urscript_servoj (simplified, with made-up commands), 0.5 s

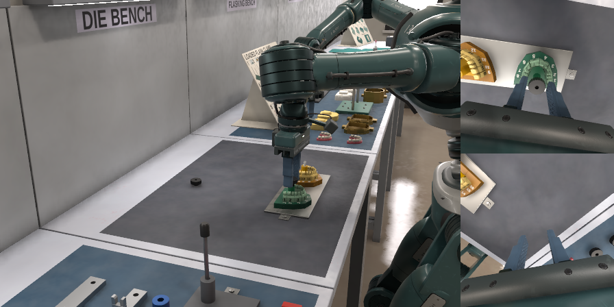R joints 115 45 -126 117 -82 66 6, 399 -194 976, 0 0 -100, 86 -52 0, 36. L joints 93 42 -110 124 82 -74 77, 348 140 925, 0 0 -100, 10 99 0, 35. Torso joints 439. Base. Camera 100 1180 1355, 34 -88 -33, -93 -36 -1
right: servoj([2.0053, 0.7830, -2.2027, 2.0455, -1.4301, 1.1585, 0.1092])
right: rq_move(172)
left: servoj([1.6176, 0.7324, -1.9178, 2.1634, 1.4228, -1.2931, 1.3444])
left: rq_move(175)
set_torso([0.439])
set_base([0.000, 0.000, 0.0000])

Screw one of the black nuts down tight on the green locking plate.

right: servoj([2.0035, 0.7825, -2.2034, 2.0453, -1.4321, 1.1568, 0.1098])
left: servoj([1.5696, 0.7441, -1.8693, 2.1637, 1.4038, -1.3235, 2.4626])
set_torso([0.441])
set_base([0.000, 0.000, -0.0001])
